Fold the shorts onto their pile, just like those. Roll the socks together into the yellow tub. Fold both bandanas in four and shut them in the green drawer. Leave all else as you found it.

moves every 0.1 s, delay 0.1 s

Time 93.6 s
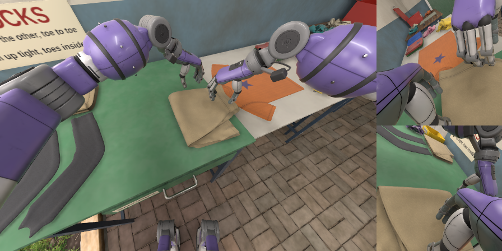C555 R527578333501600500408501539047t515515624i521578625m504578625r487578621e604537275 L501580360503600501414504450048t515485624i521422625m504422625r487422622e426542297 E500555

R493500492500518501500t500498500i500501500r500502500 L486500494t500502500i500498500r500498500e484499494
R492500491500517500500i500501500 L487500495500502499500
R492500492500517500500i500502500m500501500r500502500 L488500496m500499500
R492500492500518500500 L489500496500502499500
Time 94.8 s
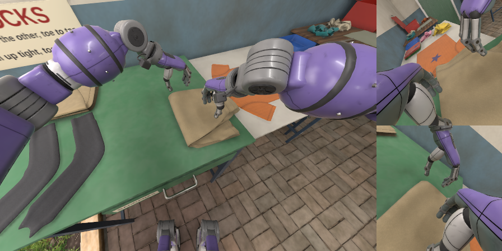C555 R517578323500600502465498594054t515513625i521581625m504581625r487581621e599538280 L487580355507600503410508456053t514487624i522419625m504418625r487419622e412544291 E500555

R489505492501517499500 L494504498
R489505492502517500500 L494505498500501499500
R489505492502517500500 L495505498
R488506492502517499500e471506517 L495505498500501500500
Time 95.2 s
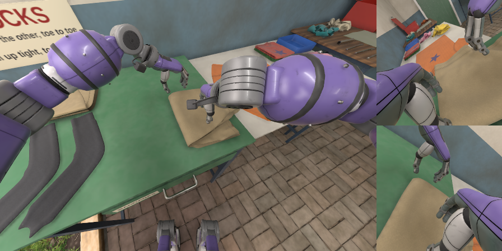C555 R512580319501600504491496599054t515513625i521581625m504581625r487581621e589542287 L485582354508600503410509458053t514487624i522419625m504418625r487419622e410546289 E500555

R488508492502517499500e470500517 L495506499501501500500
R488508491502517500500e469499515 L496506499501501499500
R487508491502517500500e468496515 L496506498500501499500
R487509491501517500500e467484516 L497507498500501499500
